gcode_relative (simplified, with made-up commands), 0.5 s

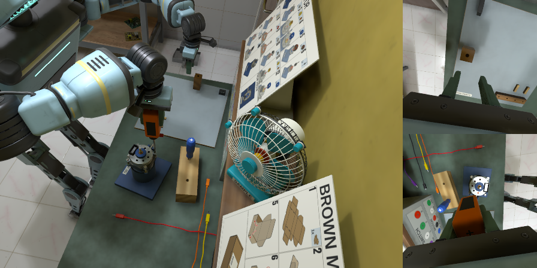R 495 -73 305, 1 0 -100, -97 -24 0, 42. L 466 377 132, 0 0 -100, 9 -100 0, 40. Base. Camera 728 -528 943, -11 58 -81, 95 30 9

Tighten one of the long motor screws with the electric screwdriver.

T1 G91 G1 X0.0 Y0.0 Z0.0 A0.0 B0.0 C0.0 S29.1
